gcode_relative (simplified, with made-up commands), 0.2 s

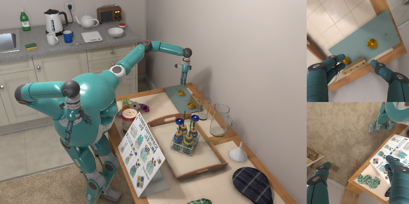R 283 -428 505, 0 0 -100, 0 100 0, 126, tips 0 -75 146, 12 74 147, -12 74 147. L 377 674 199, 0 -1 -100, -20 98 -1, 60, tips 0 39 145, 12 -38 147, -12 -38 146. Base. Camera 1044 -1218 1454, -35 72 -59, 89 46 2

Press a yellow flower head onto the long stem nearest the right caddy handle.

T2 G91 G1 X-13.1 Y24.0 Z-37.5 A0.0 B0.0 C0.0 S60.2
